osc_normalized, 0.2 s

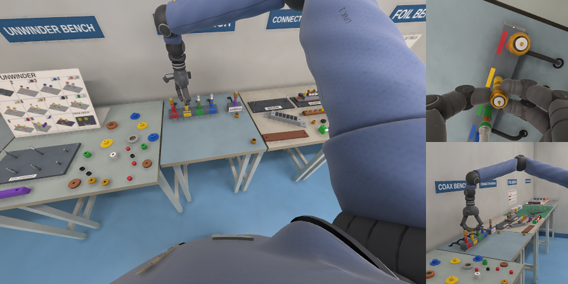R 834 12 100, -1 0 -100, 97 25 -1, 12, tips 0 -18 158, 15 14 160, -15 18 160. Base. Camera 134 -18 562, 63 -12 -77, -18 -98 0

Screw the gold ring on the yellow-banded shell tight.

[0.004, 0.001, 0.001, 0.001, 0.005, -0.082, 1.00, 0.000, 0.000, 0.000, 0.000, 0.000, 0.000, 0.000, 0.000, 0.000, 0.000, 0.000, 0.000]
